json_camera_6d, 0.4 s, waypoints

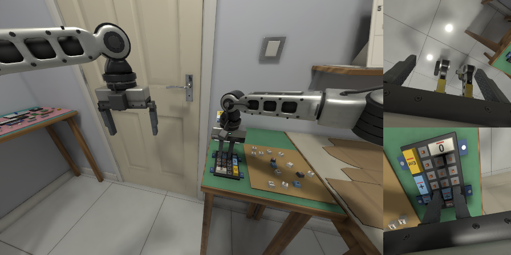R 130 101 498, 0 88 48, -97 -11 21, 22. L -165 8 365, 0 88 48, 100 0 0, 110. Base. Camera 355, 0 -88 -48
{"right": {"position": [0.130, 0.101, 0.498], "rotation": [-0.237, 0.469, -0.851, -0.972, -0.111, 0.209], "gripper": 0.022}, "left": {"position": [-0.165, 0.008, 0.365], "rotation": [-0.003, -0.482, 0.876, 1.000, -0.002, 0.002], "gripper": 0.110}, "base": [0.000, 0.000, 0.000]}

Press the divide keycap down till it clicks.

{"right": {"position": [0.130, 0.092, 0.493], "rotation": [-0.237, 0.469, -0.851, -0.972, -0.112, 0.209], "gripper": 0.022}, "left": {"position": [-0.165, 0.008, 0.365], "rotation": [-0.003, -0.482, 0.876, 1.000, -0.002, 0.002], "gripper": 0.110}, "base": [0.000, 0.000, 0.000]}
